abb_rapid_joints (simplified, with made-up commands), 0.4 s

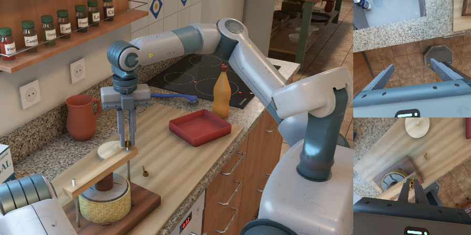R joints 120 25 -103 95 -63 89 -68, 586 -95 1127, 0 0 -100, -72 -69 0, 16. L joints 23 121 -5 126 125 -89 28, 329 475 1152, 0 0 -100, 0 -100 0, 128. Torso joints 669. Base. Camera -48 758 1779, 43 -77 -48, -87 -50 2
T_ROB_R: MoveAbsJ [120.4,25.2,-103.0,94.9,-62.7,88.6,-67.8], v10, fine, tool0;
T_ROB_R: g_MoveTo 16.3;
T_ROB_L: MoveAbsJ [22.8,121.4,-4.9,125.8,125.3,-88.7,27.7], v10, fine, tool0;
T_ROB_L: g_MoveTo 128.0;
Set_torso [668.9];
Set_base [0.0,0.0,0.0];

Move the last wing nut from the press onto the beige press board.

T_ROB_R: MoveAbsJ [123.0,30.5,-104.4,100.4,-61.8,88.4,-64.7], v100, fine, tool0;
T_ROB_R: g_MoveTo 0.0;
T_ROB_L: MoveAbsJ [22.8,121.5,-4.7,125.8,125.4,-88.7,27.7], v10, fine, tool0;
Set_base [0.0,0.1,0.0];
